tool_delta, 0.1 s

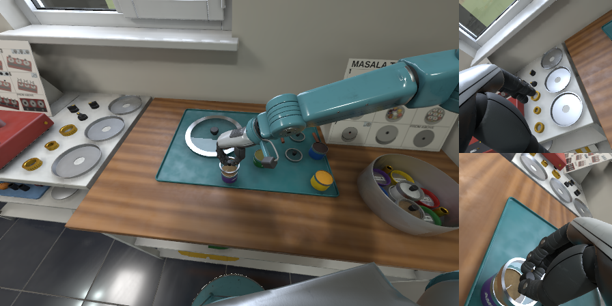R 1 400 297, -4 100 2, -92 -5 38, 6, tips 15 35 124, 24 56 125, 7 56 125. L -465 95 128, 0 100 0, 20 0 -98, 96, tips 15 12 123, 21 -106 124, 4 -106 125. Base. Head -11 50. Camera 494, 0 77 64, 100 0 0

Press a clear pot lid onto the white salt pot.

R500499518499499500494t500512496i498493497m500494497 L500500500 B500500500
